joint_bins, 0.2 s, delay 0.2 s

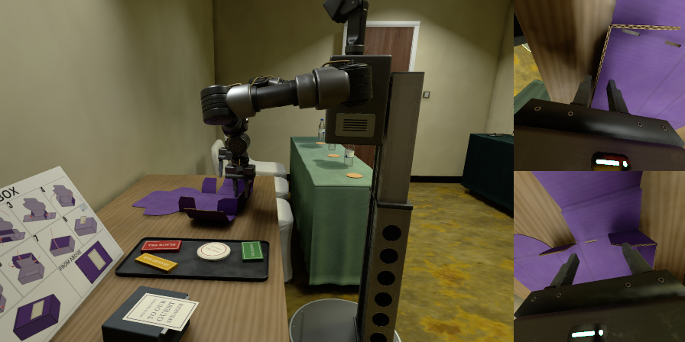R joints 89 14 -112 92 -63 -4 77, 530 -101 910, 6 7 -100, -100 0 -6, 79. L joints 82 12 -108 103 -67 -12 89, 441 56 883, 0 -10 -99, 100 0 0, 29. Torso joints 816. Base. Camera 146 1204 1299, 19 -95 -26, -98 -20 1

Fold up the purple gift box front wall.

128 128 128 128 128 128 128 186 128 128 128 128 128 128 128 1 128 128 128 128
